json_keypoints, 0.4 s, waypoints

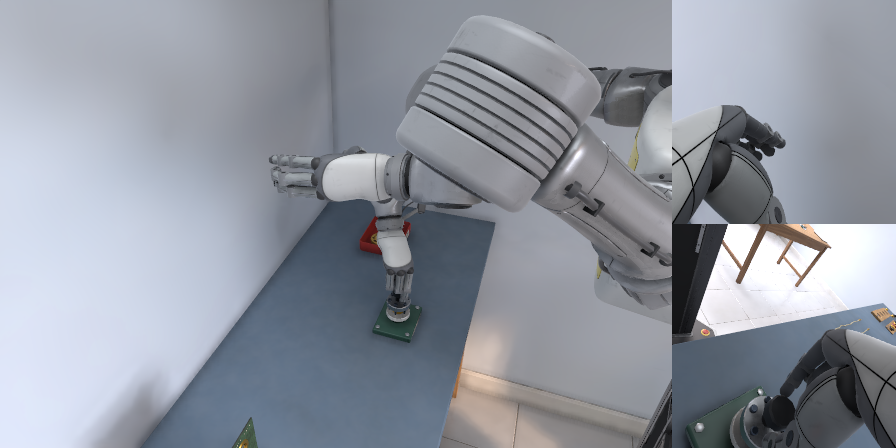R 518 -16 109, 1 0 -100, -65 76 0, 25, tips 14 22 134, 16 79 136, 7 47 80, -11 43 71. L 550 253 571, 85 -47 -25, -49 -87 -4, 104, tips 9 10 133, 25 -112 135, 7 -113 135, -11 -113 131. Base. Camera 117 831 936, 47 -68 -56, -84 -55 -3
{"right": {"points": [517.1, -16.3, 228.7, 533.0, -33.1, 108.8, 503.6, 1.0, 108.6], "thumb": [13.9, 21.9, 134.1], "index": [16.2, 79.5, 135.6], "middle": [6.7, 46.7, 80.0], "ring": [-10.7, 43.5, 71.0]}, "left": {"points": [448.4, 309.2, 600.0, 520.2, 199.4, 568.1, 580.6, 307.2, 573.0], "thumb": [8.8, 9.9, 133.1], "index": [24.9, -112.5, 134.8], "middle": [6.5, -112.6, 135.3], "ring": [-11.3, -113.3, 131.3]}, "base": [0.0, 0.0, 0.000]}

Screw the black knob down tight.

{"right": {"points": [518.8, -15.2, 229.4, 541.4, -14.5, 109.4, 496.2, -16.1, 109.4], "thumb": [13.2, 22.1, 134.0], "index": [16.1, 79.2, 135.6], "middle": [6.6, 46.9, 80.3], "ring": [-10.7, 43.2, 70.4]}, "left": {"points": [448.3, 310.3, 599.8, 520.0, 200.5, 567.8, 580.5, 308.2, 572.6]}, "base": [-0.1, 0.1, 0.000]}
